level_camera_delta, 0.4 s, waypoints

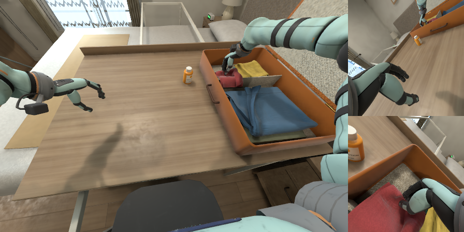R 276 372 514, -3 95 -31, -14 31 94, 0, tips 14 34 103, 18 46 105, 4 48 104. L -251 304 249, 17 99 4, -39 10 -91, 44, tips 12 -11 105, 18 -67 105, 4 -68 105. Base. Head -9 46. Camera 428, 2 84 55, 100 -3 0

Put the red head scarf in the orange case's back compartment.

R496518515505501502499t500509497i499491496m500498499 L500500500500500500499t500500500i500500500m500500500 B500500500
